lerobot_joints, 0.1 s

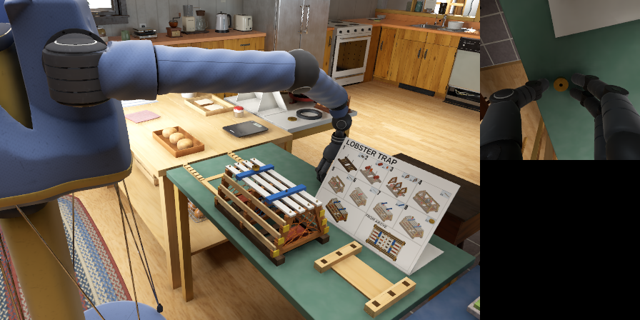R joints 88 3 -125 48 -62 22 -36, 982 -42 803, -3 0 -100, -100 6 3, 39, tips 0 -32 176, 15 30 178, -15 30 178. Torso joints 774. Camera 96 -1127 1575, 35 82 -45, 92 -39 1
{"j1.pos": 88.5, "j2.pos": 2.7, "j3.pos": -125.4, "j4.pos": 47.8, "j5.pos": -62.4, "j6.pos": 22.2, "j7.pos": -35.7, "grip.pos": 26, "thumb_x.pos": 0.0, "thumb_y.pos": -31.6, "thumb_z.pos": 176.4, "index_x.pos": 15.2, "index_y.pos": 30.2, "index_z.pos": 177.8, "middle_x.pos": -15.2, "middle_y.pos": 30.3, "middle_z.pos": 178.0, "t1.pos": 773.7}

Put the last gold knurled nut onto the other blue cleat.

{"j1.pos": 88.3, "j2.pos": 2.8, "j3.pos": -125.4, "j4.pos": 47.8, "j5.pos": -62.3, "j6.pos": 22.1, "j7.pos": -35.7, "grip.pos": 26, "thumb_x.pos": 0.0, "thumb_y.pos": -31.5, "thumb_z.pos": 176.6, "index_x.pos": 15.2, "index_y.pos": 30.3, "index_z.pos": 177.7, "middle_x.pos": -15.2, "middle_y.pos": 30.4, "middle_z.pos": 178.0, "t1.pos": 773.6}
